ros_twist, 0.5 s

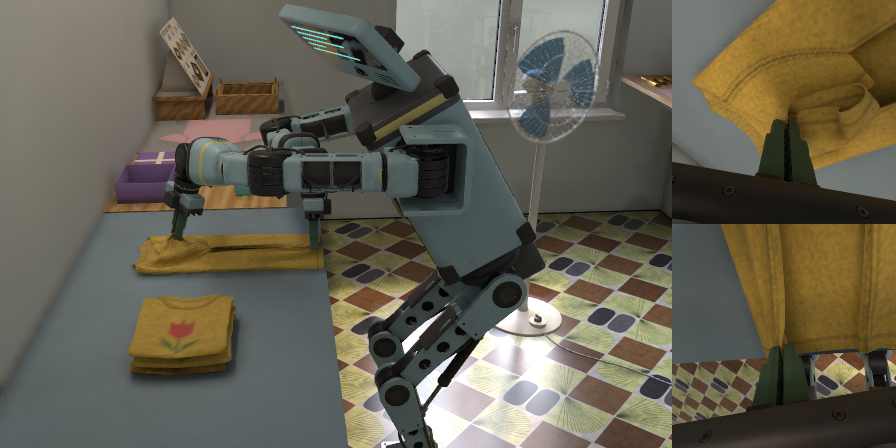R 308 50 51, 0 25 -97, 1 -97 -25, 2. L 658 -11 68, 27 1 -96, -61 77 -17, 3. Base. Camera 355 1761 853, -6 -92 -40, -100 6 0

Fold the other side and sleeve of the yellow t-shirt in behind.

right_twist: {linear: {x: -0.001, y: -0.034, z: -0.028}, angular: {x: 0.10, y: 0.01, z: 0.00}}
right_gripper: {position: 0.002}
left_twist: {linear: {x: 0.000, y: -0.053, z: -0.041}, angular: {x: -0.03, y: -0.07, z: 0.12}}
left_gripper: {position: 0.006}
cmd_vel: {linear: {x: 0.000, y: 0.000}, angular: {z: 0.000}}
